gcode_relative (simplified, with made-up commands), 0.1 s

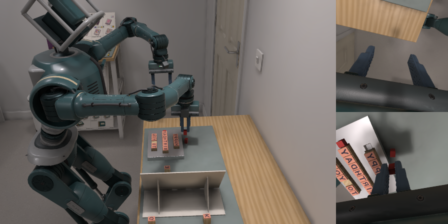R 478 -38 86, 0 0 -100, 99 -13 0, 13. L 392 191 183, 1 -1 -100, -100 1 -1, 64. Base. Camera 373 -1108 751, 3 88 -48, 100 -5 -3

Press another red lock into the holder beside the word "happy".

T1 G91 G1 X-10.4 Y12.4 Z-2.5 A0.0 B0.1 C2.0 S0.0
T2 G91 G1 X0.0 Y5.4 Z2.8
